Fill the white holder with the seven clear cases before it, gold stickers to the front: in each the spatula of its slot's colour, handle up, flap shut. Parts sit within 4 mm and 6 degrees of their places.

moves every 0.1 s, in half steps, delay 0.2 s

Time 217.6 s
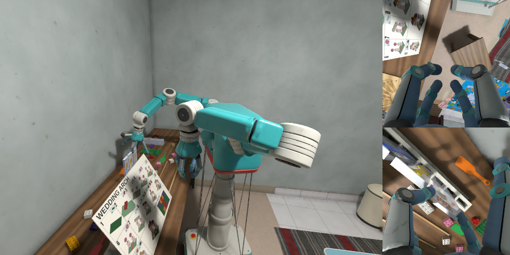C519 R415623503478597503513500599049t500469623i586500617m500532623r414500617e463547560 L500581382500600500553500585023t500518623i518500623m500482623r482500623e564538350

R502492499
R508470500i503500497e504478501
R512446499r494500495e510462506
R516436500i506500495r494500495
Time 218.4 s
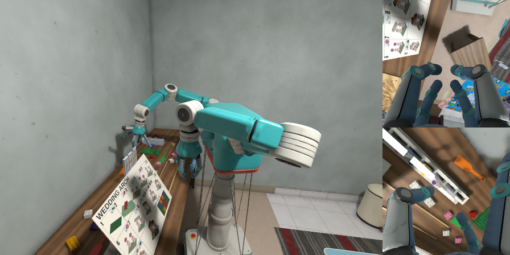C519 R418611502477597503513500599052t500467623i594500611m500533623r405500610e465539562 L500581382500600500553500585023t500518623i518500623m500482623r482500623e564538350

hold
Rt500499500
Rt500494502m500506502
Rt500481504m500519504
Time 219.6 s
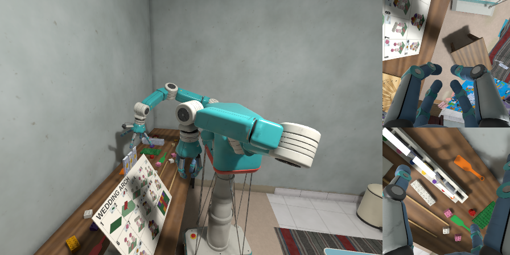C519 R418610502478597503513500599126t500427623i596500609m500572623r404500608e465539562 L500581383500600500553500585023t500518623i518500623m500482623r482500623e564538350

R530506548499516498500t500513500m500488500
R546508577497526497500m500488500
R559512596497532497500t500510500m500489500
R566514604498534494500t500507500m500489500
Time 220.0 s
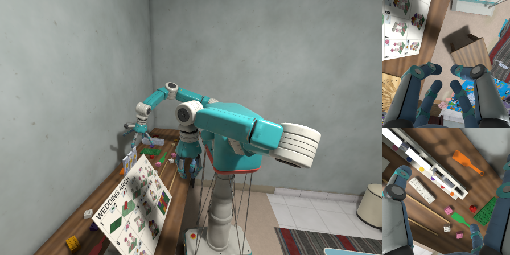C519 R421611507478598504519500598123t500432624i596500609m500568624r404500608e466537567 L500581382500600500553500585023t500518623i518500623m500482623r482500623e564538350

R566514606498536494500t500506500m500489500
R564514607498538494500t500505500m500489500e543486588
R566516606498538494500t500505500m500489500
R568516606498536494500t500506500m500489497
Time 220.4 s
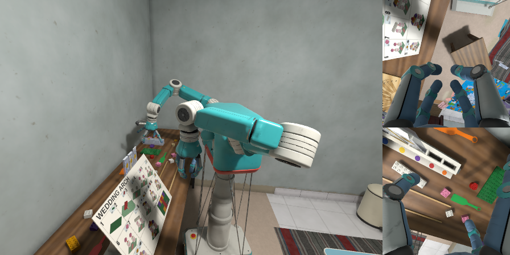C519 R437614532483598507546501589094t500445624i596500609m500552624r404500608e475533592 L500581383500600500553500585023t500518623i518500623m500482623r482500623e564538350

R566514606498536494500t500508500m500489494
R566514606496538495500t500508500m500488490
R568516604497538497500t500508498m500488490
R568520604497536497500t500507496m500489493
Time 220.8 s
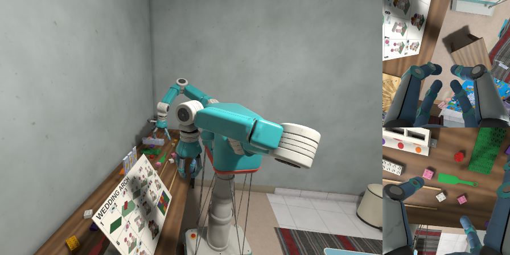C519 R450618552489599509566501575077t500451624i596500609m500541621r404500608e484534607 L500581383500600500553500585023t500518623i518500623m500482623r482500623e564538350

R566524604497536497500t500509493m500489496
R566528604495538497500t500511491m500490499
R563532603495538497500t500512491m500494499
R563536601495538497500t500510494m500495500
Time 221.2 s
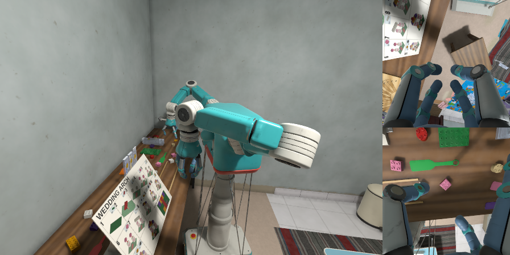C519 R465622575493599509585501553054t500461620i596500609m500527612r404500608e505539625 L500581383500600500553500585023t500518623i518500623m500482623r482500623e564538350

R563540601495540497500t500507497m500496500
R562542599495538497500t500506499
R563544601495538497500t500505500
R561542602496540499500t500506500
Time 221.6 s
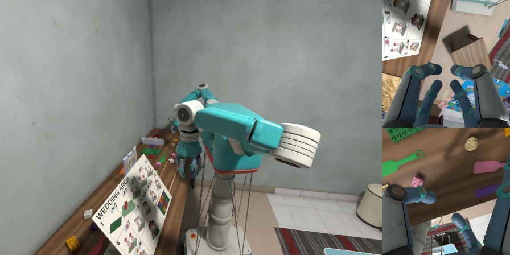C519 R479631597497600506597501526034t500473611i596500609m500520611r404500608e531545635 L500581383500600500553500585023t500518623i518500623m500482623r482500623e564538350

R561544602496540499500t500503499m500497498
R561544602496540501500t500505497i497500502m500492495r503500503e551486490
R561542602496538501500t500500499i501500500m500498499r499500500e526476489
R558542600496538501500t500503499i498500501m500495498r502500502e504476493
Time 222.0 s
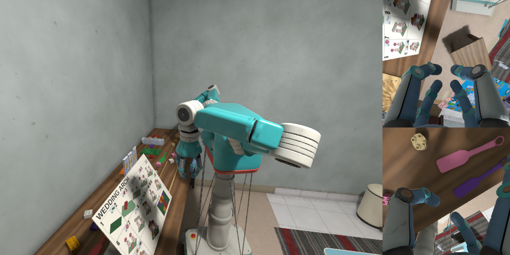C519 R493641619500600502600500496025t500479611i596500609m500518611r404500608e550546635 L500581383500600500553500585023t500518623i518500623m500482623r482500623e564538350

R555540595494536502500t500500502i502500498m500504503r499500499e491482496
R544532577496530501500m500504502e479486499
R531520554498522501500i502500499e478494502
R516508527e486498502
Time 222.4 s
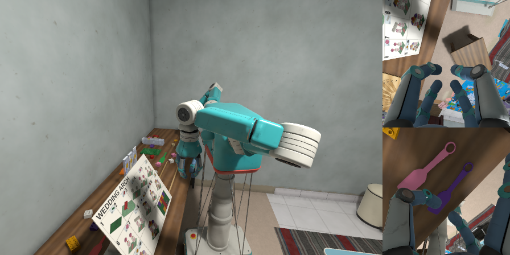C519 R506650640499600498595500468018t500482610i594500610m500514609r406500610e553541633 L500581383500600500553500585023t500518623i518500623m500482623r482500623e564538350

R506502509
hold
hold
hold
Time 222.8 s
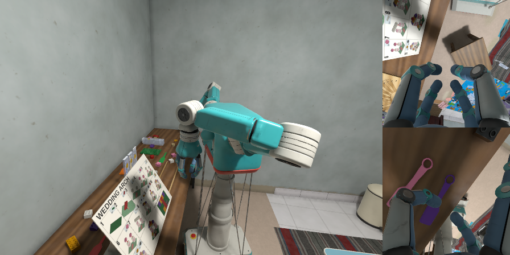C519 R510653648498600497591500459023t500481611i597500608m500518611r405500610e550540634 L500581383500600500553500585023t500518623i518500623m500482623r482500623e564538350

hold
R499498498
hold
hold
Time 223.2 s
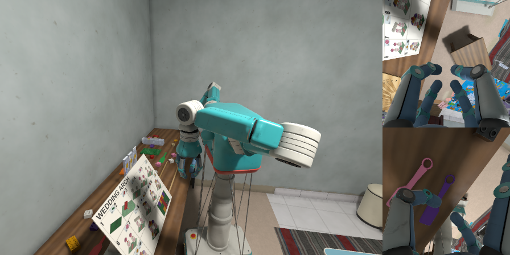C519 R510653648498600497591500459023t500481611i596500609m500518611r405500610e550540634 L500581383500600500553500585023t500518623i518500623m500482623r482500623e564538350

R500498500
hold
R500502500
R500518500500502500500
R500538500e455512508
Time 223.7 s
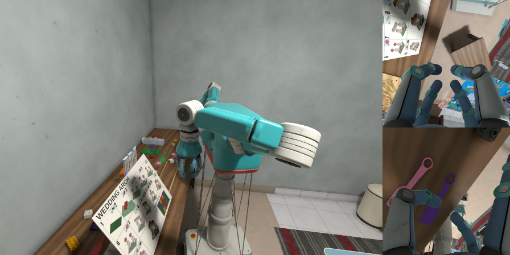C519 R510653647499600497591500459023t500481611i596500609m500518611r405500610e550540634 L500581383500600500553500585023t500518623i518500623m500482623r482500623e564538350

R499554502500502500500e434520510
R498560501500502500500e428530509
R498554501500502500500
R500544500
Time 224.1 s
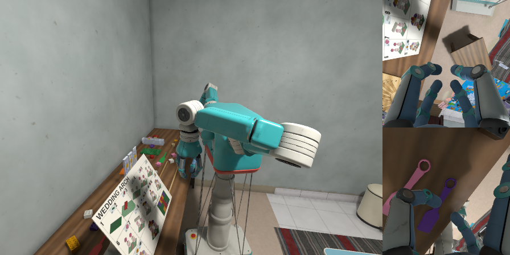C519 R510661647499600497591500458023t500481611i596500609m500518611r405500610e541543635 L500581383500600500553500585023t500518623i518500623m500482623r482500623e564538350

R500530500
R500518500
hold
R502502501
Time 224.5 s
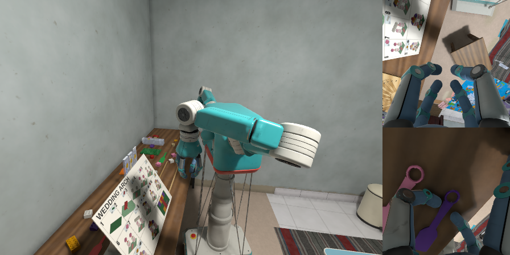C519 R510672647499600497590500457023t500481611i596500609m500518611r405500610e531549637 L500581383500600500553500585023t500518623i518500623m500482623r482500623e564538350

hold
Rt500500501m500501501
R502500499t500504501m500497501
R502500499500500500500m500496501
R502498499t500504501
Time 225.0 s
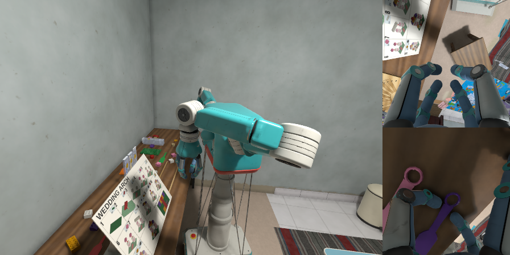C519 R510672648499600497590500457022t500482610i597500608m500518610r405500610e530550637 L500581382500600500553500585023t500518623i518500623m500482623r482500623e564538350

Rt500504501m500496501
Rt500504500m500496500
Rt500501500m500499500
Rt500502498i499500501m500495497r499500499
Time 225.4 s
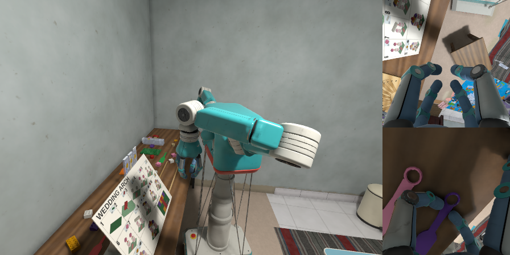C519 R510672648499600498590500457014t500487611i596500608m500514611r405500610e531550637 L500581383500600500553500585023t500518623i518500623m500482623r482500623e564538350

Rt500505495i497500503m500491493r502500502
R500498500t500507494i494500505m500488491r505500504
R499482498i493500506m500489492r506500505
R499466496t500507495m500488492r507500505
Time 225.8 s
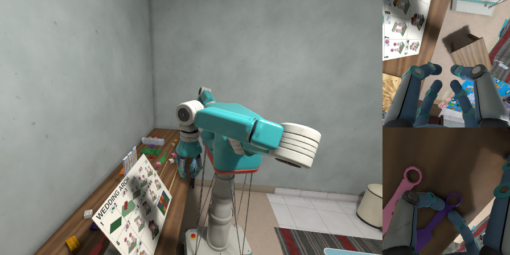C519 R510672648499600498590500457012t500488611i596500609m500513610r406500610e531550637 L500581383500600500553500585023t500518623i518500623m500482623r482500623e564538350

R501458496504498499500i495500504
R501454496508494498500i494500504r505500503
R502454493515490496500t500507495m500489493r506500504
R502456491523484492500e520470490
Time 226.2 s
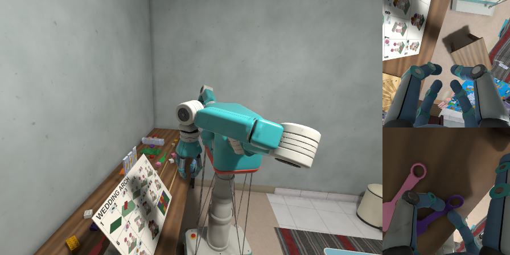C519 R510667647499600499590500457011t500488610i590500614m500512610r413500616e535546636 L500581383500600500553500585023t500518623i518500623m500482623r482500623e564538350

R499454488528480490500i496500503r506500503e514472490
R499448488536476488500t500508495i495500503m500488492r503500501
R497432488541474491500
R496412486535476492500i499500500r503500501
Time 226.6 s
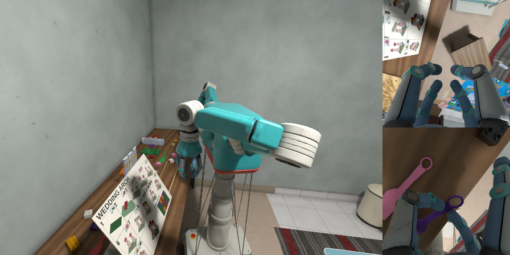C519 R510657645504599514595501468011t500488610i585500617m500512610r418500619e541539634 L500581383500600500553500585023t500518623i518500623m500482623r482500623e564538350

R482408478527478493500i499500500r504500502
R452422468517474495500i499500501
R422444457510470499500i497500502
R402458452506468500500
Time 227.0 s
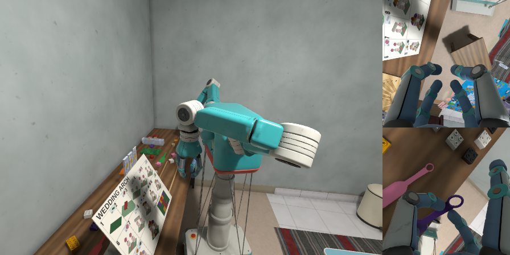C519 R508640642505591540599501486010t500488611i581500619m500512610r422500621e547532631 L500581383500600500553500585023t500518623i518500623m500482623r482500623e564538350

R397464443506468498500i501500499
R405464433504468501500
R419464423504468501500i501500499
R434460410504466501500i499500500
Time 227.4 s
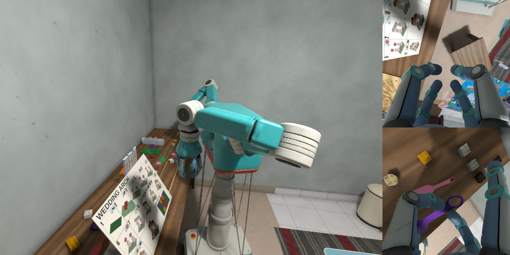C519 R488630632495589546600500510010t500488611i579500621m500512610r424500622e541536633 L500581383500600500553500585023t500518623i518500623m500482623r482500623e564538350

R446456401505466503500i497500501
R455456394503468503500
R457456389502468501500i496500502
R459454389504468501500e403532479
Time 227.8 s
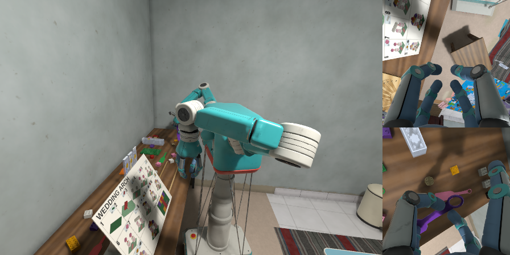C519 R471620610481587546593501537010t500488611i578500621m500512610r424500622e524545634 L500581383500600500553500585023t500518623i518500623m500482623r482500623e564538350

R459456389505468503500e395522464
R459454387503468503500e394518452
R463456388502468501500e400510446
R464456390503468503500
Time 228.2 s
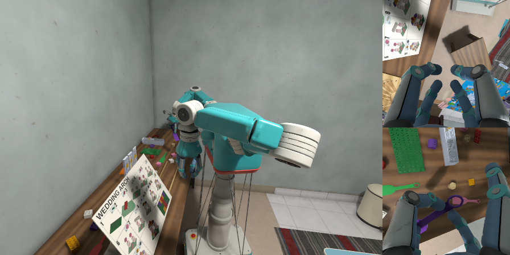C519 R462612589470585543583500556010t500488611i575500622m500512610r424500622e507550630 L500581383500600500553500585023t500518623i518500623m500482623r482500623e564538350

R465456387503470503500
R469456386503470503500e421474416
R470456384501470504500e436448412
R472456383501470504500e448446408
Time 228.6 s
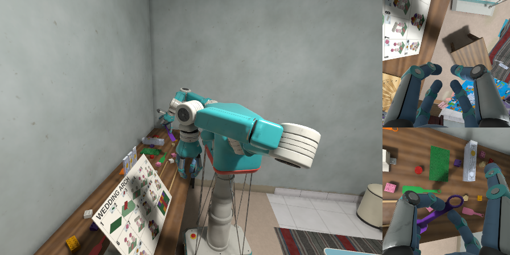C519 R453602564459584537567500574010t500488611i575500622m500512610r424500622e486552616 L500581383500600500553500585023t500518623i518500623m500482623r482500623e564538350

R472458383501470504500e458450406
R473458385501470504500e468454407
R473458385501472504500e473466410
R472458383501472504500
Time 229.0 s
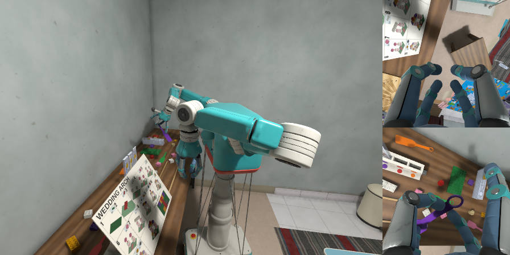C519 R446593538449582528548500588010t500488611i575500622m500512610r424500622e474541596 L500581383500600500553500585023t500518623i518500623m500482623r482500623e564538350

R473458385501470504500
R473458387501470504500
R476462399499474504500
R483470422499480504500
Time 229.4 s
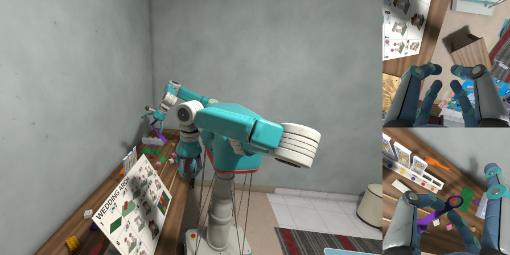C519 R439585513443580517528500596010t500488611i575500622m500512610r424500622e468535576 L500581383500600500553500585023t500518623i518500623m500482623r482500623e564538350

R489480453501488502500
R495490481501494502500
hold
R502498501
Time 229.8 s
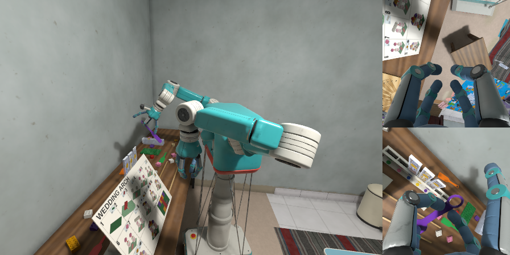C519 R435579495439579509514500599010t500488611i575500622m500512610r424500622e467533563 L500581382500600500553500585023t500518623i518500623m500482623r482500623e564538350

hold
hold
hold
R502496501
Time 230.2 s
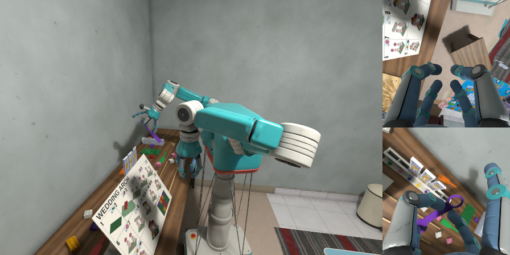C519 R434579494439579508513500599010t500488611i575500622m500512610r424500622e467533563 L500581383500600500553500585023t500518623i518500623m500482623r482500623e564538350

hold
R502496501
hold
hold
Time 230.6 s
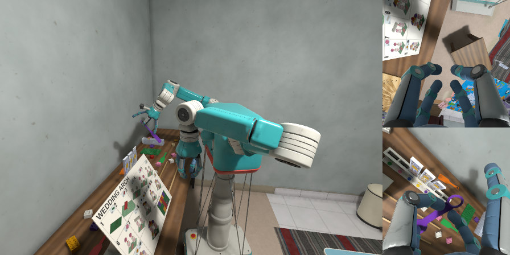C519 R434578495439579508513500599010t500488611i575500622m500512610r424500622e467533563 L500581383500600500553500585023t500518623i518500623m500482623r482500623e564538350

Rt500508494m500489493r495500497
Rr492500496
Rr492500496
Rm500488492r492500495
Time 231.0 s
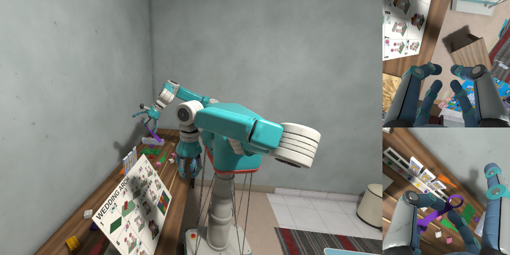C519 R435578495439579508513500599010t500488611i575500622m500512611r424500622e467533563 L500581383500600500553500585023t500518623i518500623m500482623r482500623e564538350

Rr492500495
Rr493500495
Rr493500495
Rr494500496
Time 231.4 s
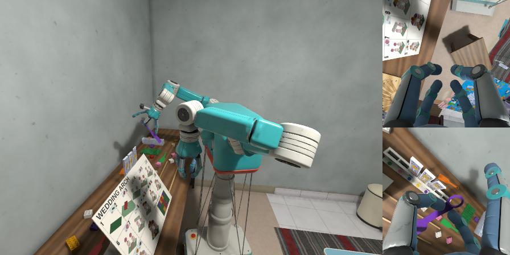C519 R435578495439579508513500599010t500488611i575500622m500512611r414500616e467533563 L500581383500600500553500585023t500518623i518500623m500482623r482500623e564538350

hold
hold
R491498505501500512500
R478500510504498528500
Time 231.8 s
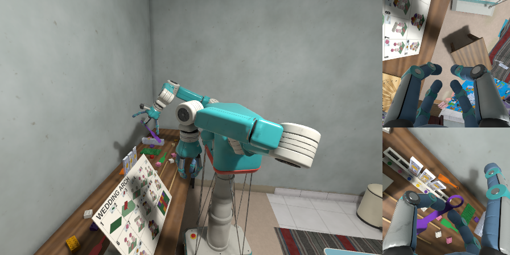C519 R435578495439579508513500599010t500488611i575500622m500512611r406500611e467533563 L500581383500600500553500585023t500518623i518500623m500482623r482500623e564538350

R462500514504498545500
R451500519506500559500
R446502521508500566500
R447504519508498566500e494512487
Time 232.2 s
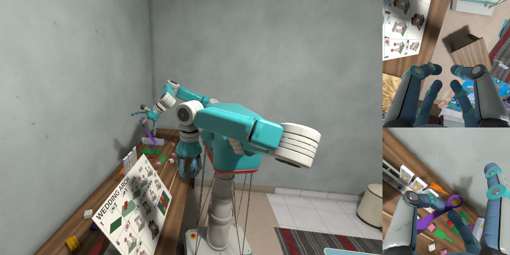C519 R429578497425565509512500599010t500488611i575500622m500512611r406500610e467533564 L500581383500600500553500585023t500518623i518500623m500482623r482500623e564538350

R454506515507498556500e499500475
R466508511504498545500e504492468
R481516507504500528500e503494466
R495522504502500514500e504494468
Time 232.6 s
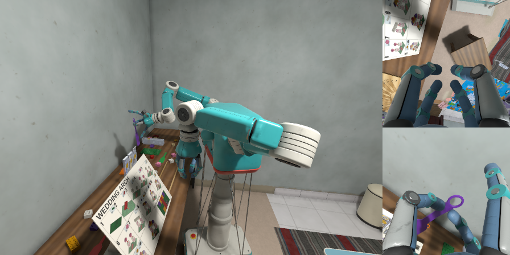C519 R417579501403524511511500599010t500488611i575500622m500512611r406500610e466535561 L500581383500600500553500585023t500518623i518500623m500482623r482500623e564538350

R501516502e503496481
hold
hold
hold
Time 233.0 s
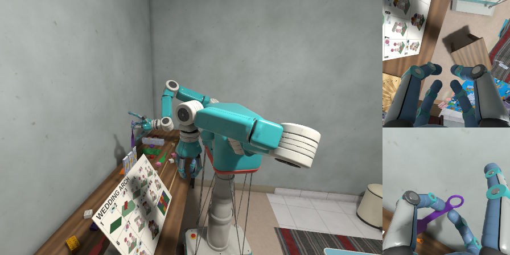C519 R415583502401509510510500599010t500488611i575500622m500512611r406500610e467534555 L500581383500600500553500585023t500518623i518500623m500482623r482500623e564538350

R502504499
R502510499e501500487
R504512499e504494482
R506508498e505492482
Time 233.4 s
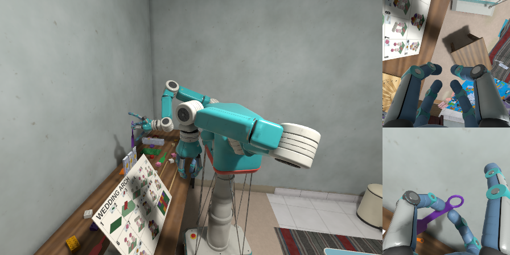C519 R415584502401510511511500599010t500488611i575500622m500512611r406500610e467534554 L500581383500600500553500585023t500518623i518500623m500482623r482500623e564538350

R508504500e506492484
R508502500e506490486
R506506498e504494484
R504512499e502500485
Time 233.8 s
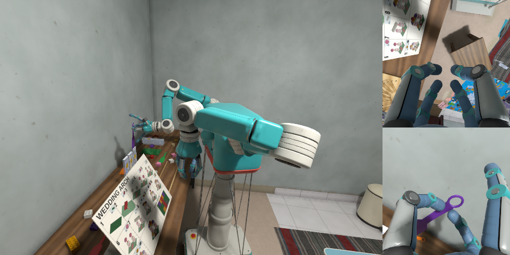C519 R416586502401510511511500599010t500488611i575500622m500512611r406500610e468532551 L500581383500600500553500585023t500518623i518500623m500482623r482500623e564538350

R500518500e499508488
R498526501499500498500
R494540502499500496500
R492554502498500494500
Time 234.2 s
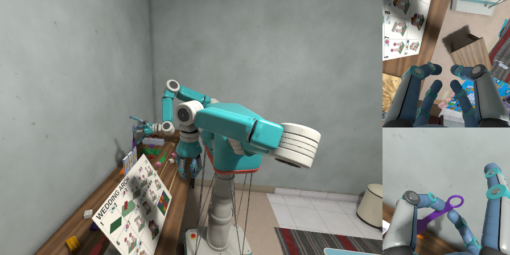C519 R416590501401510511511500599010t500488611i575500622m500512611r406500610e468532548 L500581383500600500553500585023t500518623i518500623m500482623r482500623e564538350

R494566502500500494500
R496574501
R498574501499500498500
R500566500499500498500
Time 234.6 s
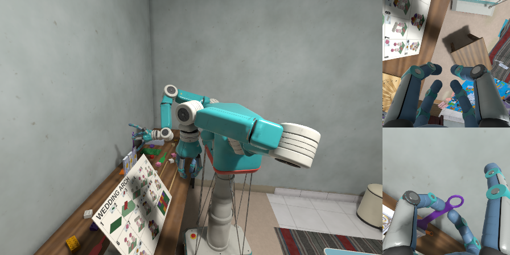C519 R414603502402514511511500599010t500488611i575500622m500512611r406500610e466540546 L500581383500600500553500585023t500518623i518500623m500482623r482500623e564538350

R501550502499500498500
R501530502499500498500
R500514500
hold
